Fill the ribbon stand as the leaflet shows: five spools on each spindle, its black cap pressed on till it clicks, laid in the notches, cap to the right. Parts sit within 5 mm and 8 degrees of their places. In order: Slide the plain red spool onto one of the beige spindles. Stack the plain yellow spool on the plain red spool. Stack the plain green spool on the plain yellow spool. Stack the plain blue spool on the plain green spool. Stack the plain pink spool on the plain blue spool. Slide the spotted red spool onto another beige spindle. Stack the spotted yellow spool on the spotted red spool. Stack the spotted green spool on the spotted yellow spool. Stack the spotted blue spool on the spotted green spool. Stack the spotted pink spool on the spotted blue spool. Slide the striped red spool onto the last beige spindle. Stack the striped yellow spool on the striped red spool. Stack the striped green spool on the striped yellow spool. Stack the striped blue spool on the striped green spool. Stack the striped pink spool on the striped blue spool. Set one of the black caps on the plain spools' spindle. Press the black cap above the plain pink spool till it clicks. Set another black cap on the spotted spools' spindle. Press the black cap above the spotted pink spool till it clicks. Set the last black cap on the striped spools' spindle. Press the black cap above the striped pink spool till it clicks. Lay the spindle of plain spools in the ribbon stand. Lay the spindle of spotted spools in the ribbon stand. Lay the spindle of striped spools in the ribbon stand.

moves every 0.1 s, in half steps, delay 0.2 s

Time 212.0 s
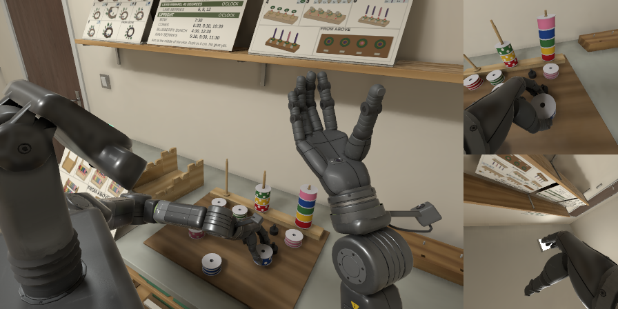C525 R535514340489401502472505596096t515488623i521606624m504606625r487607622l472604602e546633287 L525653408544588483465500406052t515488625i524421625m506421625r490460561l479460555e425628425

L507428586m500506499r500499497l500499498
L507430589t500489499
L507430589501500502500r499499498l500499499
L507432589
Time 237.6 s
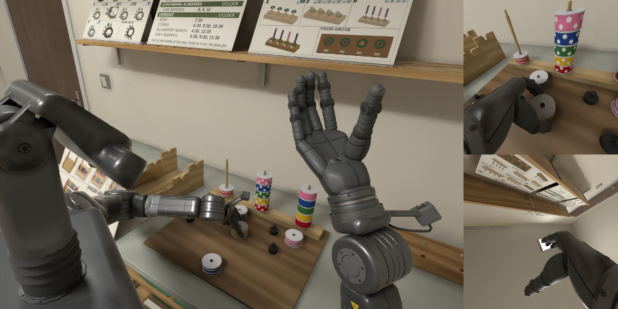C525 R535514340489401502472505596096t515488623i521606624m504606625r487607622l472604602e546633287 L508660442546588508516500401060t515491625i524415626m507417625r490460566l479461559e413627426

Lt500495499m499504499
Lt501482498i499508499m499510498r500500498l500500498
Lt502470495i499513498m500515497r500500497l501500497
L500494497t501472495m500514497
L499474498t501474496i499513498m500515497r500500497l501499497
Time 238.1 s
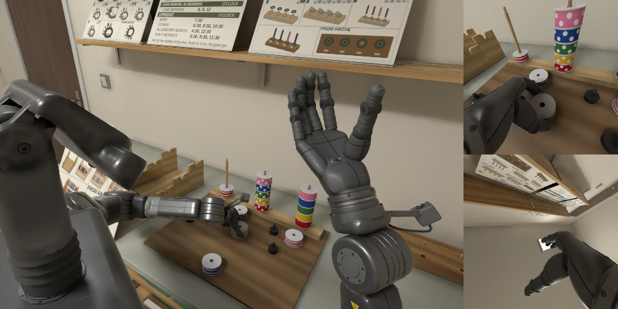C525 R535514340489401502472505596096t515488623i521606624m504606625r487607622l472604602e546633287 L508661441546588508516500401054t515489624i524420626m506420625r490460565l478461559e413628425

L500448500500498500500t501478497i499511499m500513498r500500497
L498416507t501482498i499509499m500511498l500500498
L496398517500496500500t501484498i499507499m500509498r500500497l500500498e515462521
L490392540500496500500t500487498i499505499m500508498l500500498
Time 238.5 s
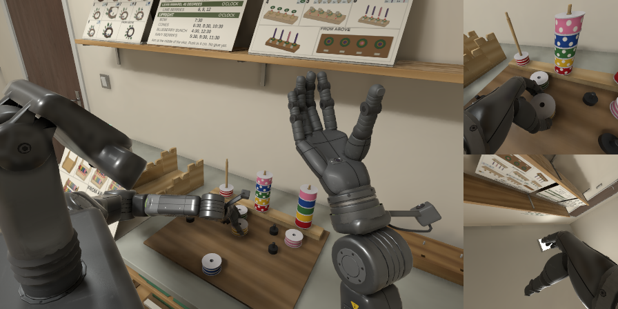C525 R535514340489401502472505596096t515488623i521606624m504606625r487607622l472604602e546633287 L508657442546588508517500401052t515488624i524421625m506421625r490460561l479460555e413627426

L485400560498496501500t500489499m500507498r500499497l500499498
L480410575498496501500i499504500m500507499l500499498
L478418582500494503500
L477422587t501488499r499499499l500499499
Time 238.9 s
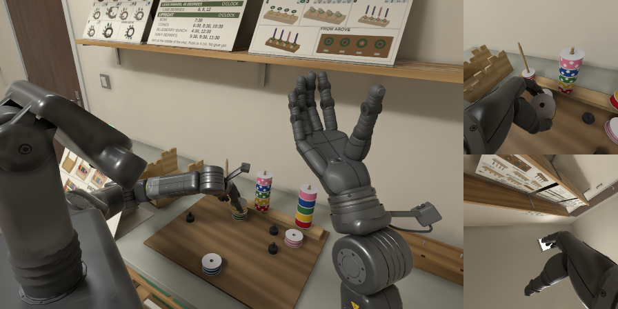C525 R535514340489401502472505596096t515488623i521606624m504606625r487607622l472604602e546633287 L506637449546589509519500402053t515489624i524421625m506421625r490459558l479460553e415619430

L478428589500496500500t501487499i500505499r499499499l500499499
L477432590500496500500e496460511
L477436593501496502500t500488499r500499499
L475444597503494500500
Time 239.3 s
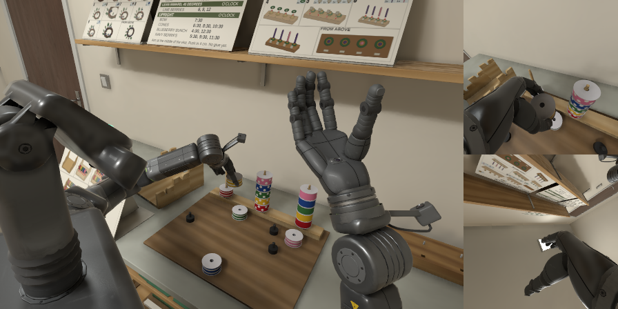C525 R535514340489401502472505596096t515488623i521606624m504606625r487607622l472604602e546633287 L502622467544589509522499402053t515489624i524421626m506421626r490458557l478458551e414611433

L475458594
L480478575500496500500
L486494551
L495502525
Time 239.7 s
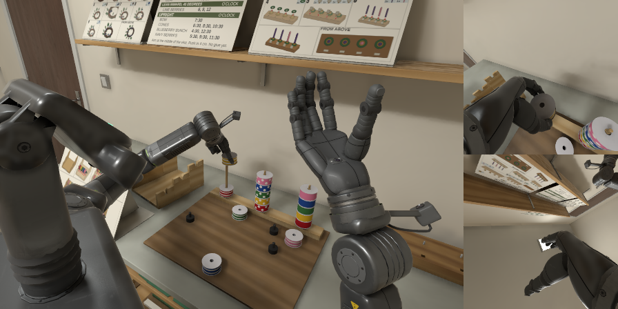C525 R535514340489401502472505596096t515488623i521606624m504606625r487607622l472604602e546633287 L497611487543589510525499403053t515489624i524421625m506421626r490457556l478458551e416604435

L498500507503498500500
hold
hold
hold
